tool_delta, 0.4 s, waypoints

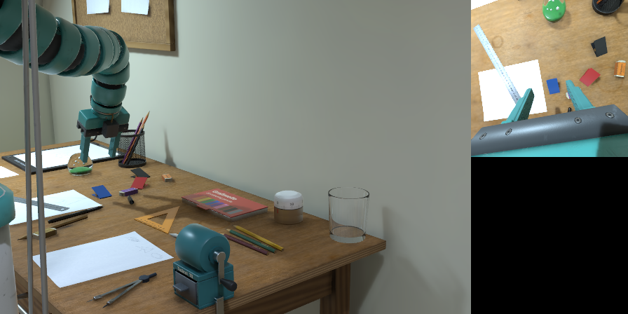R -338 347 1463, -26 91 32, 78 0 63, 64. Camera 454, 0 24 97, 100 2 0

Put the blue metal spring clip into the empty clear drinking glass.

R469503563500500501495
